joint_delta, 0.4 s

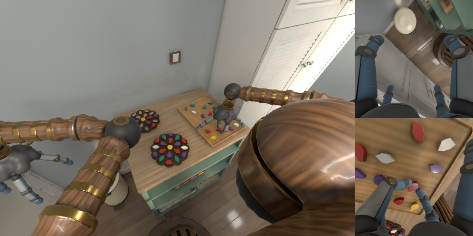R joints 99 88 -106 120 80 -77 -131, 436 -576 29, 0 0 -100, -90 44 0, 21, tips 0 -20 180, 146 0 158, 0 21 180, -146 0 157. L joints -45 79 87 116 -81 -97 20, 604 328 120, 0 0 -100, 0 -100 0, 195, tips 0 110 179, 110 0 179, 0 -110 179, -110 0 179. Torso joints 343. Base. Head -32 46. Camera 104 -47 709, 59 -37 -72, -53 -85 0

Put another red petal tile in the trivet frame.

R500504507503507496501485t500502499i496500504m500497498r506500505 B500500500
